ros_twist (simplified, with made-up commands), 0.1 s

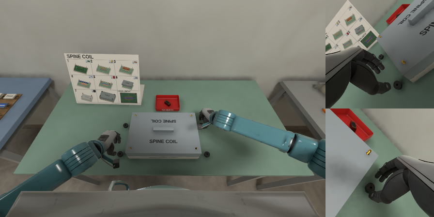R 466 -220 48, 0 0 -100, 100 0 0, 36, tips 15 21 124, 24 72 125, 6 72 126. L 308 207 107, 0 0 -100, -100 1 0, 36, tips 15 -21 125, 24 -72 125, 6 -72 125. Base. Head 0 53. Camera 101 0 667, 60 0 -80, 0 -100 0

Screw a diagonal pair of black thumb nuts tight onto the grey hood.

right_twist: {linear: {x: 0.000, y: 0.000, z: 0.000}, angular: {x: 0.00, y: 0.00, z: 0.00}}
right_gripper: {position: 0.036}
right_thumb: {thumb_x: 0.000, thumb_y: 0.000, thumb_z: 0.000}
right_index: {index_x: 0.000, index_y: 0.000, index_z: 0.000}
right_middle: {middle_x: 0.000, middle_y: 0.000, middle_z: 0.000}
left_twist: {linear: {x: -0.004, y: 0.006, z: -0.151}, angular: {x: 0.00, y: 0.00, z: 0.00}}
left_gripper: {position: 0.036}
left_thumb: {thumb_x: 0.000, thumb_y: 0.000, thumb_z: 0.000}
left_index: {index_x: 0.000, index_y: 0.000, index_z: 0.000}
left_middle: {middle_x: 0.000, middle_y: 0.000, middle_z: 0.000}
cmd_vel: {linear: {x: 0.000, y: 0.000}, angular: {z: 0.00}}
head: {pan: 0.00, tilt: 0.00}
